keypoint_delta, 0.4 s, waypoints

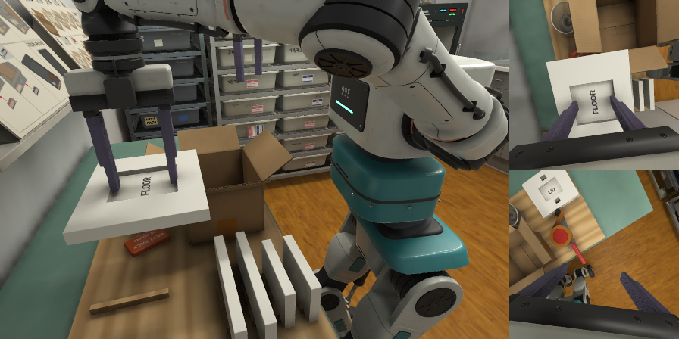R -21 160 1024, 0 100 0, 42 0 91, 128. L -182 216 410, -1 100 0, 97 1 25, 77. Base. Camera 488, -2 45 89, 100 3 0

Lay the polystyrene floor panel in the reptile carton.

L504503604505500501496501499 B500500500
